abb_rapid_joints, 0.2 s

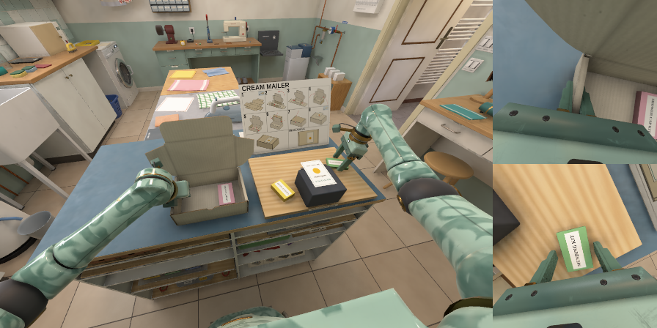R joints 52 40 -13 55 90 -123 -39, 542 -489 38, 6 16 -99, 93 -36 0, 69. L joints 43 30 -53 110 57 -108 89, 516 152 29, 50 1 -86, 0 -100 -1, 9. Torso joints 346. Base. Head -12 46. Camera 142 -16 524, 68 -14 -72, -20 -98 0
T_ROB_R: MoveAbsJ [52.2,39.8,-12.8,54.6,89.5,-122.8,-38.7], vmax, fine, tool0;
T_ROB_R: g_MoveTo 68.9;
T_ROB_L: MoveAbsJ [43.0,30.1,-52.6,109.5,57.4,-108.4,89.0], vmax, fine, tool0;
T_ROB_L: g_MoveTo 9.3;
Set_torso [345.8];
Set_base [0.0,0.0,0.0];
Set_head [-11.5,45.7];

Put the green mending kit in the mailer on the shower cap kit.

T_ROB_R: MoveAbsJ [52.3,39.8,-12.8,54.4,89.4,-122.7,-38.8], vmax, fine, tool0;
T_ROB_R: g_MoveTo 65.9;
T_ROB_L: MoveAbsJ [43.1,29.9,-52.7,109.0,57.6,-108.6,88.9], vmax, fine, tool0;
T_ROB_L: g_MoveTo 8.1;
Set_base [0.0,0.1,0.0];
